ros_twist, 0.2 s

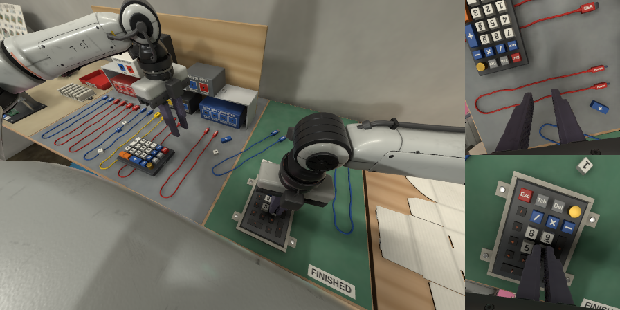R 314 -12 48, 1 0 -100, 18 -98 0, 7. L 397 336 127, 0 0 -100, 100 -9 0, 29. Base. Head 25 52. Camera 138 32 458, 56 26 -79, 42 -91 0

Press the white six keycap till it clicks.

right_twist: {linear: {x: 0.000, y: 0.001, z: -0.005}, angular: {x: 0.00, y: 0.00, z: -0.04}}
right_gripper: {position: 0.008}
left_twist: {linear: {x: 0.000, y: 0.000, z: 0.000}, angular: {x: 0.00, y: 0.00, z: 0.00}}
left_gripper: {position: 0.029}
cmd_vel: {linear: {x: 0.000, y: 0.000}, angular: {z: 0.00}}
head: {pan: 0.00, tilt: 0.00}
